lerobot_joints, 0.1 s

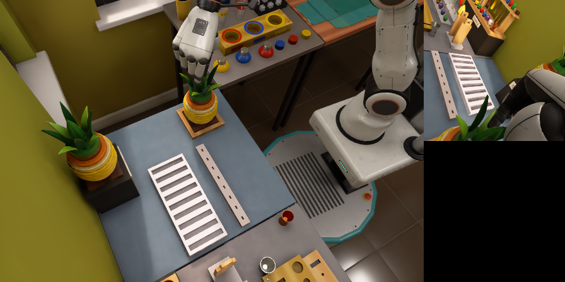R joints 44 19 88 16 90 -130, 552 -266 241, 7 2 -100, 69 73 7, 5, tips 21 48 175, 22 84 177, 9 64 89, -14 61 80, -31 59 72. Torso joints 462. Base. Camera 793 313 982, -22 -43 -88, -92 39 4
{"j1.pos": 43.8, "j2.pos": 18.6, "j3.pos": 88.4, "j4.pos": 15.5, "j5.pos": 90.5, "j6.pos": -129.7, "grip.pos": 3, "thumb_x.pos": 21.5, "thumb_y.pos": 47.8, "thumb_z.pos": 175.5, "index_x.pos": 22.3, "index_y.pos": 83.9, "index_z.pos": 177.2, "middle_x.pos": 9.1, "middle_y.pos": 63.7, "middle_z.pos": 88.9, "ring_x.pos": -14.2, "ring_y.pos": 61.5, "ring_z.pos": 79.5, "little_x.pos": -31.0, "little_y.pos": 59.1, "little_z.pos": 72.0, "t1.pos": 461.9, "forward.pos": 0.0, "left.pos": 0.0, "turn_left.pos": 0.0}

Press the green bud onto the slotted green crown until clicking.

{"j1.pos": 43.7, "j2.pos": 19.6, "j3.pos": 89.7, "j4.pos": 16.0, "j5.pos": 89.0, "j6.pos": -130.2, "grip.pos": 0, "thumb_x.pos": 24.7, "thumb_y.pos": 73.0, "thumb_z.pos": 167.2, "index_x.pos": 26.2, "index_y.pos": 59.1, "index_z.pos": 167.8, "middle_x.pos": 9.0, "middle_y.pos": 63.7, "middle_z.pos": 88.7, "ring_x.pos": -14.4, "ring_y.pos": 61.9, "ring_z.pos": 79.2, "little_x.pos": -30.4, "little_y.pos": 59.1, "little_z.pos": 72.1, "t1.pos": 460.0, "forward.pos": 0.1, "left.pos": 0.0, "turn_left.pos": 0.0}
